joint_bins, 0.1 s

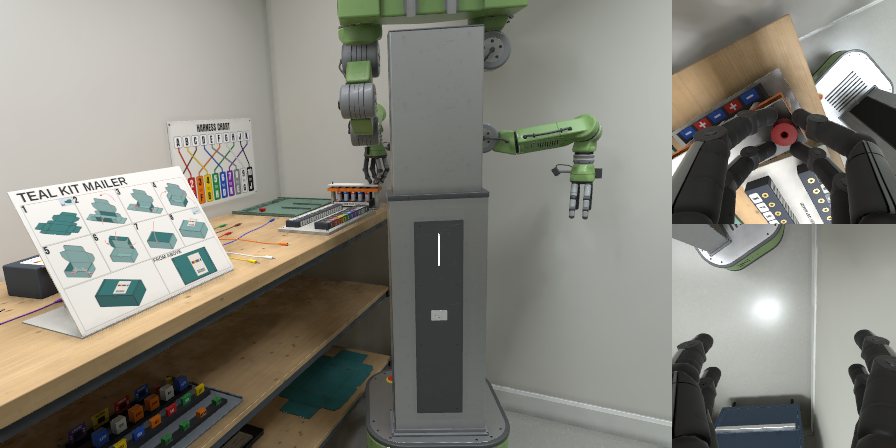R joints 98 -46 69 76 138 122 67, 40 -479 36, 0 0 -100, 89 -46 0, 126, tips 18 -74 147, 18 74 147, -18 74 147, -18 -74 147. L joints -7 -40 86 60 50 -134 96, 418 155 113, 0 0 -100, -77 -64 0, 12, tips 18 14 146, 18 -14 146, -18 -15 147, -18 14 146. Torso joints 810. Base. Camera -1508 200 370, 97 6 -22, 5 -100 -5

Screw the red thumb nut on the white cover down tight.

128 127 129 128 127 129 127 255 128 128 128 128 128 128 128 128 128 128 128 128 127 128 129 128 129 126 172 10 128 126 128 128 130 128 128 130 128 128 126 128 127 128 128 128
